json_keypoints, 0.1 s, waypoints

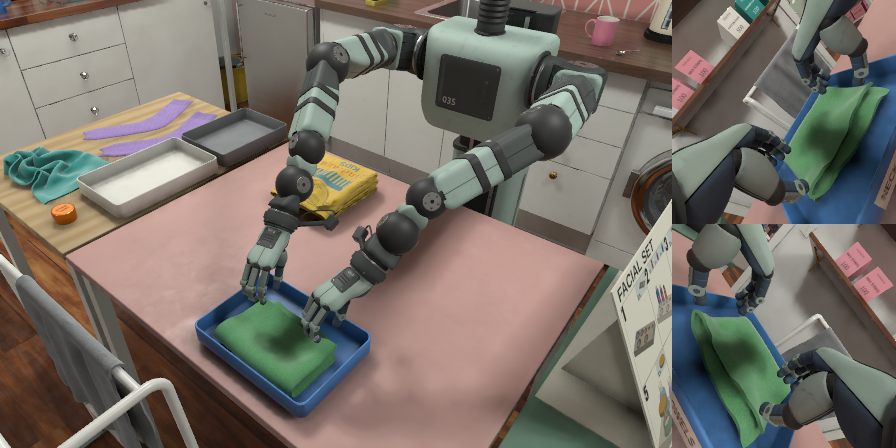R 725 -55 877, 19 4 -98, 96 22 20, 38, tips 13 16 104, 18 65 105, 3 66 105, -10 64 102. L 726 78 880, 20 -8 -98, -92 31 -21, 38, tips 13 -15 105, 18 -65 105, 3 -65 105, -11 -66 102. Base. Camera 1182 471 1534, -63 -51 -59, -63 78 0
{"right": {"points": [701.8, -59.7, 995.1, 697.3, -61.0, 871.7, 752.4, -48.6, 883.1], "thumb": [13.0, 15.6, 104.1], "index": [17.6, 65.2, 105.3], "middle": [3.5, 66.4, 105.0], "ring": [-10.4, 64.4, 102.0]}, "left": {"points": [701.9, 87.1, 996.9, 699.0, 87.1, 873.5, 752.7, 68.8, 885.9], "thumb": [12.5, -14.5, 104.5], "index": [17.7, -64.8, 105.4], "middle": [3.2, -65.5, 105.2], "ring": [-10.8, -66.3, 102.3]}, "base": [0.0, 0.0, 0.000]}

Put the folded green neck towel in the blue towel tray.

{"right": {"points": [700.6, -60.0, 999.1, 697.2, -61.3, 875.4, 754.4, -48.4, 888.3], "thumb": [12.8, 13.2, 104.4], "index": [17.6, 65.7, 105.2], "middle": [3.5, 66.2, 105.0], "ring": [-10.4, 65.8, 102.0]}, "left": {"points": [701.7, 87.8, 1001.7, 699.9, 87.2, 878.4, 752.2, 69.4, 890.7], "thumb": [12.4, -14.1, 104.5], "index": [17.7, -63.6, 105.4], "middle": [3.2, -64.7, 105.3], "ring": [-10.8, -66.0, 101.8]}, "base": [-0.3, 0.2, 0.000]}
